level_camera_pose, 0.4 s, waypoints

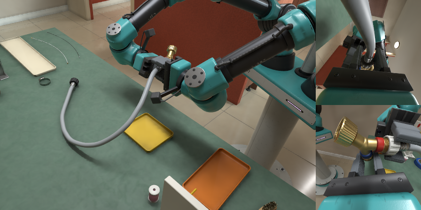R 57 445 701, 79 6 -61, -56 -33 -76, 25. L 27 400 661, -69 4 72, -2 -100 3, 32. Camera 617, 4 64 77, 100 -6 0
R514611425579506439444467424025 L507600415431504572498400503032

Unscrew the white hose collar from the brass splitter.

R514611425579507439444467424000 L507600415445553565451417527000
